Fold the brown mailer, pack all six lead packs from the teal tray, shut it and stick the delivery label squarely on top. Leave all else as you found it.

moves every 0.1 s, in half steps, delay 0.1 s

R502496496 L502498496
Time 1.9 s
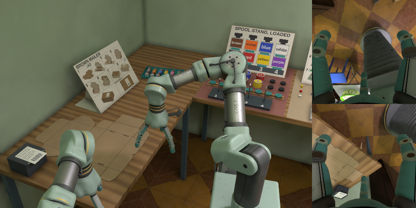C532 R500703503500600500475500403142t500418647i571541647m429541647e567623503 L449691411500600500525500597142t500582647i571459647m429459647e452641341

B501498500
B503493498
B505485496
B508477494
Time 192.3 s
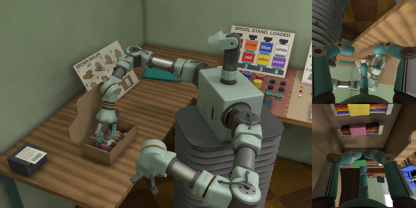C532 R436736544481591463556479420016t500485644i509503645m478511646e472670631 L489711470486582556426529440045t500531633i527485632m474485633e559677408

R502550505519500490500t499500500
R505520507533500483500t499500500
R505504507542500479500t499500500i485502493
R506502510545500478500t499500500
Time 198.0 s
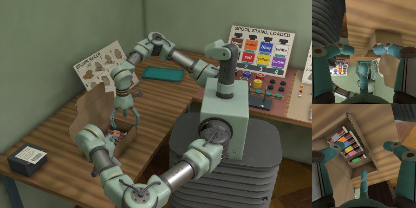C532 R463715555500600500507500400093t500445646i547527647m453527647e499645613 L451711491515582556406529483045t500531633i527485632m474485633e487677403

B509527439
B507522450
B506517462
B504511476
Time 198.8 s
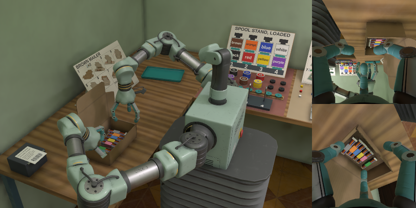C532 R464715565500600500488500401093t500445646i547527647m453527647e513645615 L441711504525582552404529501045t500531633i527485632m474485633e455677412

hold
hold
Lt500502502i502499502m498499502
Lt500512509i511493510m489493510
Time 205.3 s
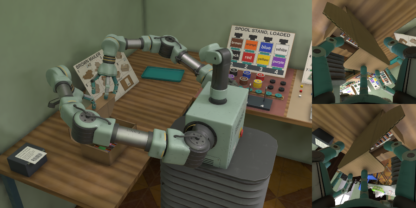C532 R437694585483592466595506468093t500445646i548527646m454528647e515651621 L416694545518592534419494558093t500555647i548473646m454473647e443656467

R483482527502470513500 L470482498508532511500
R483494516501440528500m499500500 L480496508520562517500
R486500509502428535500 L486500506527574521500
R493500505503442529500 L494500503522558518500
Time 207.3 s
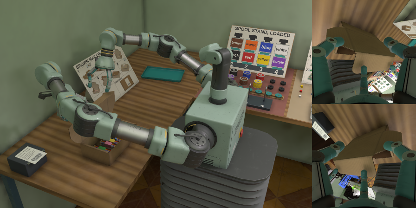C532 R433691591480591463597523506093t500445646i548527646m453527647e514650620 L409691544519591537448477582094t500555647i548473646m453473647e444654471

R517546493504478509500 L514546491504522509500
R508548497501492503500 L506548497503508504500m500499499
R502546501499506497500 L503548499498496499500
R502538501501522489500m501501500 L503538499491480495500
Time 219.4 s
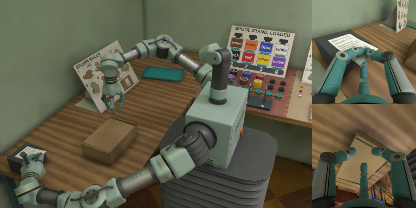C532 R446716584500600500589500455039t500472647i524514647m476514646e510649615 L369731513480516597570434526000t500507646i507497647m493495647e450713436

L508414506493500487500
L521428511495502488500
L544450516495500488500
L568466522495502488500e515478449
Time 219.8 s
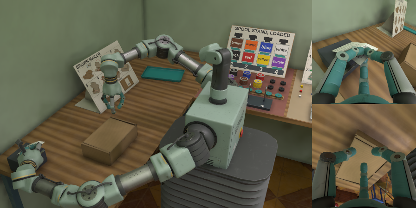C532 R446716584500600500589500455039t500472647i524514647m476514646e510649615 L371718514481521596566430528000t500507646i507498647m493496647e448705433

L597476530492500485500
L620482538490502481500
L641482546490502477500
L650482549488502476500
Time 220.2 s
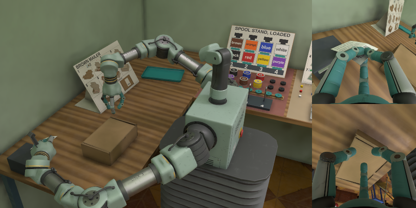C532 R446716584500600500589500455039t500472647i524514647m476514646e510649614 L386715519484527595559426532000t500507646i507498647m493496647e452701422

L656482551489502474500
R502498501 L657482550489504474500t500492496i488505493m511507493
R495500493499500502500 L656484551489504474500t500493496i489505494m510507494
R483504485501500503500 L650484549488504476500
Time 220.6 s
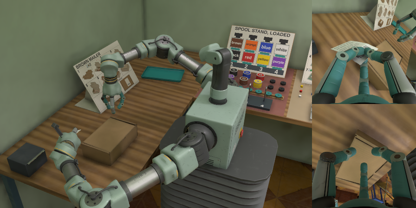C532 R446716584500600500589500455039t500472647i524514647m476514646e510649615 L411713527489535593549420536000t500507646i507497647m493496647e455693413

R473508475503500508500 L637486549491502482500
R463512467506500510500 L617490547495500488500
R459514463506500514500 L595496560e475478535
R454514458508500515500 L580502575
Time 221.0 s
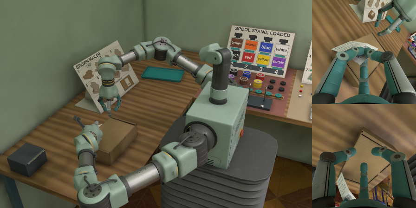C532 R441718580496600502589504455039t500472647i524514647m476514646e507650611 L433711535493540591541418540000t500507646i507498647m493496647e455686413

R457512462506500514500 L568506594
R460510468507500513500 L562508602
R469508473 L552508595
R477506479502500505500 L542506576
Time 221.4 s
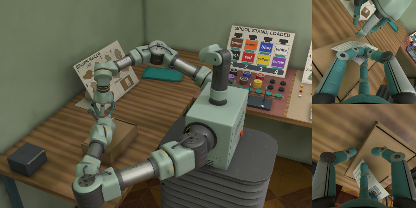C532 R433720574489599506589512455039t500472647i524514647m476514646e502652605 L444713550494541591541418540000t500507646i507498647m493496647e449687424

R487504486 L525502547
hold
L505498507
hold
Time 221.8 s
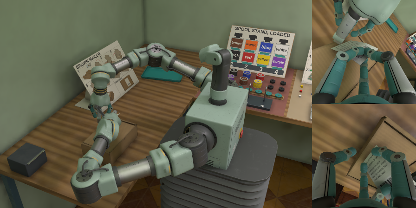C532 R430721572488599506588514455039t500472647i524514647m476514646e500654601 L447714558494541591541418540000t500507646i507498647m493496647e445692434

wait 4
L503500499
hold
hold
hold
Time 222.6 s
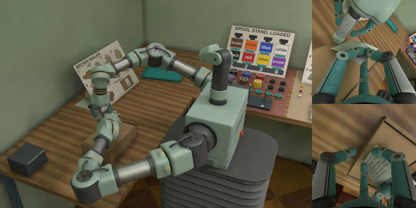C532 R430721572488599506588514455039t500472647i524514647m476514646e500654601 L447714557494541591541418540000t500507646i507498647m493496647e445692434

L501508498500502500500
L498518495503504499500
L504528493501504498500
R504500500 L511530492500504496500
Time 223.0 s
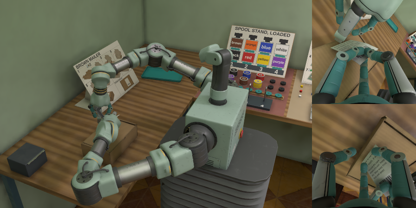C532 R430721572488599506588514455039t500472647i524514647m476514646e500654601 L447716557495540591541417538000t500507646i507498647m493496647e445692433

R511516492 L517528493497502494500
R517534484500502500500 L520528492495500493500
R523548478 L520528492495500493500e503508499
R520548479 L520526492497500494500e504508497
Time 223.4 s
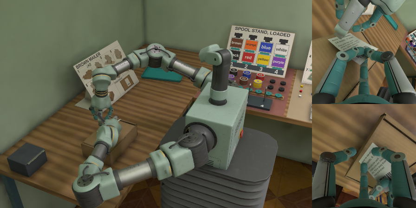C532 R432725570488599506588514455039t500472647i524514647m476514646e500655602 L449721556497542591538416539000t500507646i507498647m493496647e446695432

R515538485 L514518494498500495500
R508524493
R505516498
R504516500
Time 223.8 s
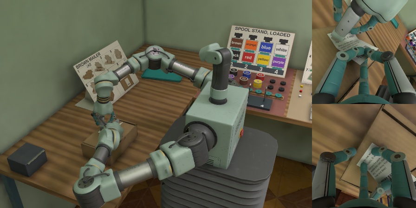C532 R434730568488599507588514455039t500472647i524513646m477513646e499657602 L451724554498543590536416540000t500507646i507498647m493496647e447696431

Rm499502501 L504496502
Ri501502501
Lt500492496i488505493m511508493
Ri501503502m498503502 Lt500491496i487506492m512509492
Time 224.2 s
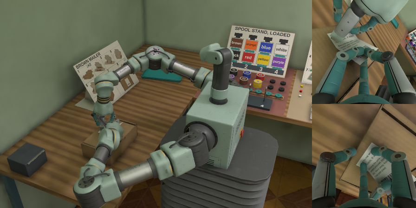C532 R434730567488599506588514454038t500472647i524512645m477512645e499658602 L451724554498543590536416540000t500507646i507497647m493495647e447696431

Rm498504502 Lt500490495i485507491m514509491
Ri500504502
Rm497504502 Lt500495498i492504496m507505496
Rm497505503 Lt500501500i500501500m500501500
Ri501504503 Lt500502500i501499500m498499500
Ri501505503 Lt500503500i502499500m497499500
R504516502m496505503 Lt500503499i503498499m496499499
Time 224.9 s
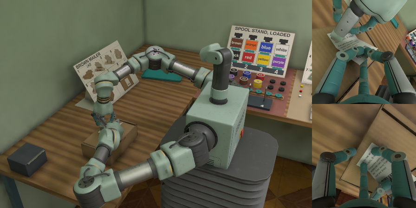C532 R434730567488599506588514454039t500472647i524513646m477513646e498658602 L451724554498543590536416540001t500508647i508497647m493494647e447696431

Rm496506502 Lt500507500i507496500m493497500
Ri501505502 Lt500507500m492498499
Rm496506502 Li504497500m493499500
Ri502505502 Lm495500499
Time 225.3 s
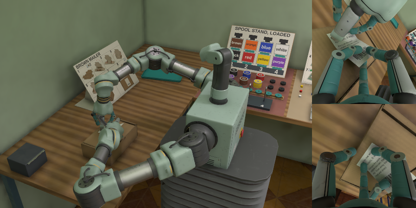C532 R434730568488599506588514454039t500472647i524513646m477513646e498658602 L451724555498543590536416540015t500515646i514493647m487490647e447696431

Ri502505502m496506502 Lm496502499
Li500499500
Rm495506502 Lm499504500
Ri503505502
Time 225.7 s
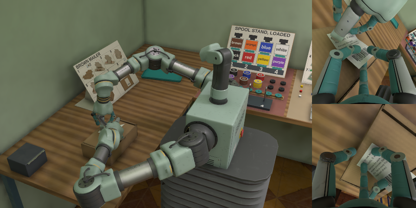C532 R434730568488599506588514454039t500472647i523514646m476514646e499658602 L451724555498543590536416540020t500517646i515492647m483489646e447696431

Lm500504500
hold
Ri503506503m495506503 Lm500503500
L505496498498500499500
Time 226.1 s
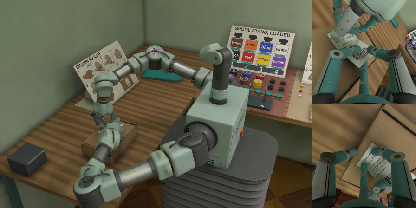C532 R434730568488599506588514454039t500472647i524514646m476514646e498658602 L451724554498543590536416540019t500517646i515492647m484491646e447696431

Rm494506503 L522492489497502489500
L538484475493502478500m501499501
L543480461491504470500m501499500
Ri504506503 L534480452490504468500
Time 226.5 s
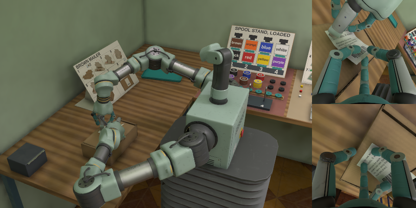C532 R434730568488599506588514454039t500472647i523514647m476514646e498658602 L454723553501544590532415541018t500517646i515492647m484493647e447695430

Rm494507503 L507482443490506468500e517464455
L484484440491504466500e522482448
Ri505506502 L466484435491504466500e527504449
L454480420492504471500e535514441
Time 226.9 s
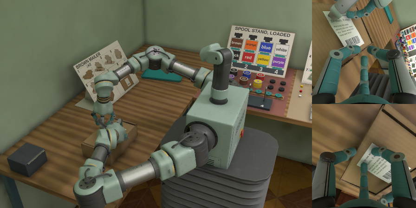C532 R434730568488599506588514454039t500472647i523514647m476514647e498658602 L456721544511548587517413546018t500517646i515492647m485492646e450689422

R504516500m493507502 L442476395495504479500e546506429
R509496496500504500500 L431468376498504487500
R516472490498508499500 L426460369
R537462481496528495500 L425454371
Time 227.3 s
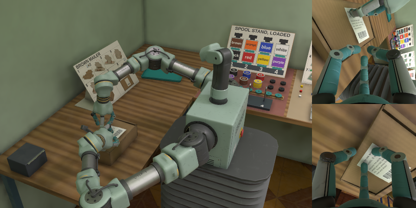C532 R433730568488599506588514454040t500472647i524514646m476514646e498657602 L447717528519549585506413549018t500517646i515492647m485492646e457690411

R556460475491548491500i501501501m499500501 L428448375
R575476469489566487500i498496499m504495499 L436452388
R582492468487572486500i497495498m505495498 L445458406
R567518476489562487500m504496498 L464472439
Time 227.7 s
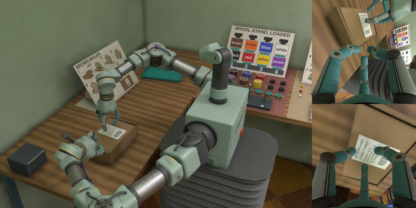C532 R441725564493600505576508436047t500472647i527518648m472518648e500654604 L435710507520549585505413549018t500517646i515492647m485492646e465687400

R542540484491542491500i498498499 L480484469
R522546493495522493500
R508534497
R504522500
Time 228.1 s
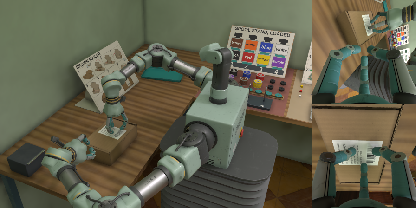C532 R450730560500600500555500416041t500472647i524514647m475514647e501657607 L430707499521549585505413549018t500517646i515492647m485492646e467685399

R504518500500500500500
hold
R504518502
Rt500499501
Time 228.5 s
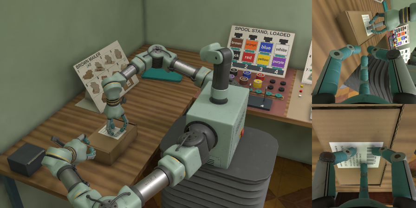C532 R450731560499600501554501416040t500472646i524514647m475514646e501658607 L430706499521549585506413549018t500517646i515492647m485492646e467685399

Rt500502500i495497499m504498499
Rt500506498i491495496m509495497
Rt500509497i487493495m512493495
R505516498i492495497m508495497
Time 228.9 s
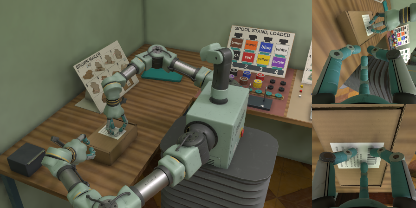C532 R449732561499600501553502415030t500475644i518511644m481511644e501658607 L430707499521549585505413549018t500517646i515492647m485492646e466685399

Rt500496503i508505503m493504503
Rt500492504i511506504
Rt500490505
Rt500490505i507504503m493505503
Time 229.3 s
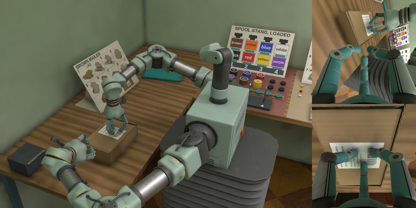C532 R449732560499600501554502416030t500477644i520511645m481511644e501658607 L430707499521549585505413549018t500517646i515492647m485492646e466685399

Ri506504503m493504503 L502498501
Rt500490504m493504503
Ri505503502
Rt500489504m494504502
Rt500488504i505504501m493505502
Ri505504501
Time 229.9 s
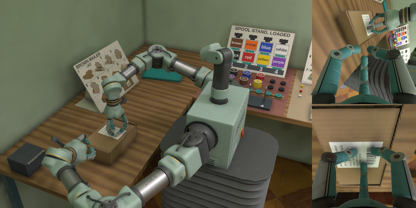C532 R450731560499600501554501416036t500475646i523513646m477513646e501658607 L430707498521549585505413549018t500517646i515492647m485492646e467685399

R503506504t500487504 L499498502
R503476504m495504502
R506444510t500487504
R511420522t500490502i498499500m500501501
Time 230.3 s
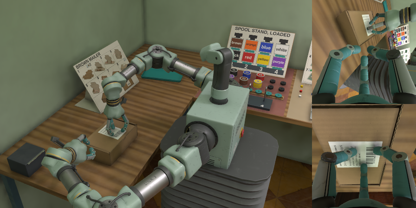C532 R450731560500600501554501416046t500471648i527516647m473516647e501658607 L430707498521549585505413549018t500517646i515492647m485492646e466685399

R527410539t500505498i497498499m503498499
R547424565t500509497i497498499m504497498
R563438591
R573450612t500504499i499499500
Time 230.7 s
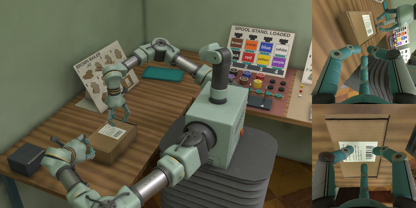C532 R453718565500600500554500416046t500468648i525515647m474516647e506649611 L429707498521549585505413549018t500517646i515492647m485492646e467685399

R578454624m501499500
R580456625
R576458618
R568462603
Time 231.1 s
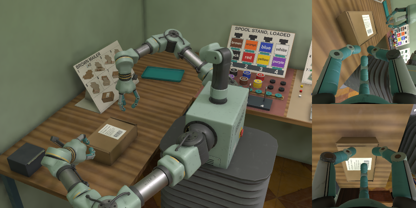C532 R464710584500600500554500416041t500472647i524514647m475514646e522645625 L429707499521549585505413549018t500517646i515492647m485492646e467685399

R552470579
R532482548
hold
hold
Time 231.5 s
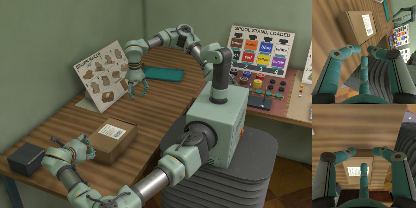C532 R474705599500600500554500416041t500472647i524514647m476514646e535643634 L430707499521549585505413549018t500517646i515492647m485492646e467685399

hold
hold
hold
hold
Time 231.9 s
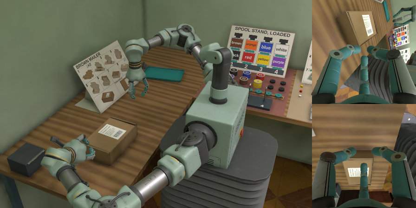C532 R474705599500600500554500416041t500472647i524514647m476514646e536642634 L429707499521549585505413549018t500517646i515492647m485492646e467685399

hold
hold
hold
hold
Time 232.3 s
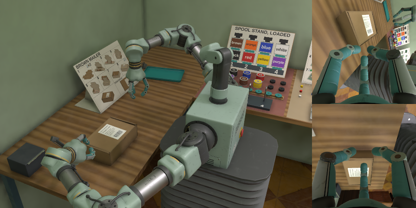C532 R474705599500600500554500416041t500472647i524514647m476514646e536642634 L429707499521549585505413549018t500517646i515492647m485492646e467685399

hold
hold
hold
hold
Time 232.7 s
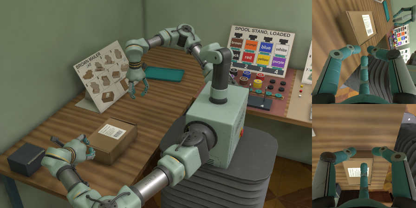C532 R474705599500600500554500416041t500472647i524514647m476514646e536642634 L429707499521549585505413549018t500517646i515492647m485492646e467685399

done
